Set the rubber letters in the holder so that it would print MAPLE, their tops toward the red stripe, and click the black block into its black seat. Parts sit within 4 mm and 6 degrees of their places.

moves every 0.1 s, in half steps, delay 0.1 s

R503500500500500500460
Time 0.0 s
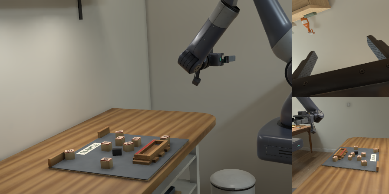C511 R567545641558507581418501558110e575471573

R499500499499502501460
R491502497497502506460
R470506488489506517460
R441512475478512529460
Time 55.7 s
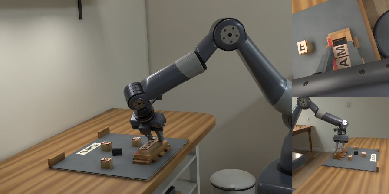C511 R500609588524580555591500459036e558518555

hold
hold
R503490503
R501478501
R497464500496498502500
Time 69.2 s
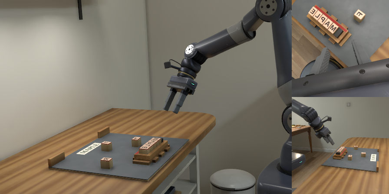C511 R514587602453584471447500585050e599499570

hold
hold
hold
hold
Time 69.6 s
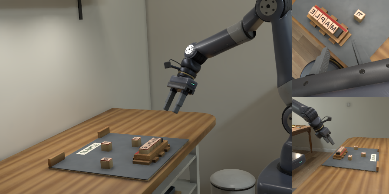C511 R514587602453584471447500585050e599499570

done
